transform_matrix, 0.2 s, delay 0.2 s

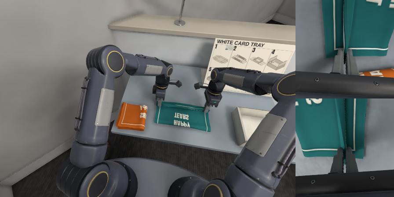R 500 -235 30, -25 0 -97, 97 2 -25, 4. L 494 26 29, -25 -1 -97, -97 -2 25, 4. Base. Camera 46 12 694, 58 11 -81, 18 -98 0
right matrix: -0.021 0.969 -0.246 0.500 1.000 0.021 0.000 -0.235 0.005 -0.246 -0.969 0.030; gripper: 0.004
left matrix: 0.018 -0.969 -0.246 0.494 -1.000 -0.016 -0.009 0.026 0.004 0.246 -0.969 0.029; gripper: 0.004
base: 0.000 0.000 0.000

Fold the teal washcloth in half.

right matrix: -0.021 0.966 -0.258 0.501 1.000 0.021 -0.003 -0.235 0.002 -0.258 -0.966 0.026; gripper: 0.000
left matrix: 0.018 -0.965 -0.263 0.496 -1.000 -0.018 -0.003 0.026 -0.001 0.263 -0.965 0.025; gripper: 0.000
